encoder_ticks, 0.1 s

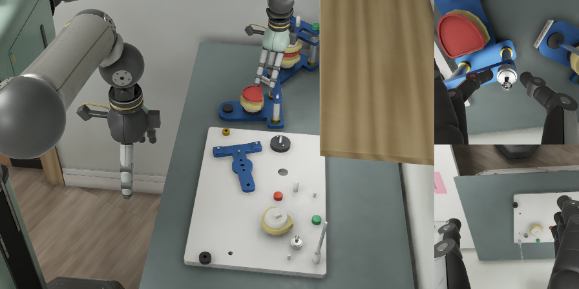R joints 131 37 -104 139 -72 30 103, 351 -134 378, 0 0 -100, 0 100 0, 126, tips 0 -75 145, 23 74 147, 0 74 147, -23 74 147. L joints 83 37 -107 27 -75 15 -24, 627 523 132, -1 1 -100, 30 96 0, 36, tips 0 28 145, 23 -96 135, 0 -26 146, -23 -101 131. Torso joints 895. Base. Camera 585 -939 1223, -6 72 -70, 100 9 0
3543,2465,861,3628,1230,2386,3218,126,0,-75,145,23,74,147,0,74,147,-23,74,147,2992,2466,834,2359,1194,2221,1778,36,0,28,145,23,-96,135,0,-26,146,-23,-101,131,895,0,0,2048

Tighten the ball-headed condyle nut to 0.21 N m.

3538,2464,858,3629,1232,2379,3219,126,0,-75,145,23,74,147,0,74,147,-23,74,147,2990,2468,827,2366,1203,2222,2116,37,0,28,145,23,-102,129,0,-27,147,-23,-103,129,899,0,0,2048
